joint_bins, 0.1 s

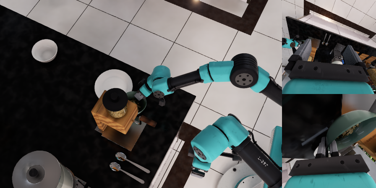R joints -8 54 72 -5 24 25, 846 -137 63, 50 33 -80, 18 87 46, 9. L joints -30 12 80 -17 98 29, 493 195 490, 0 0 -100, 0 100 0, 94. Camera 554 505 1648, 16 -38 -91, -95 -32 -4

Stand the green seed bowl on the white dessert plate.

130 128 125 116 127 147 2 128 128 128 128 128 128 255
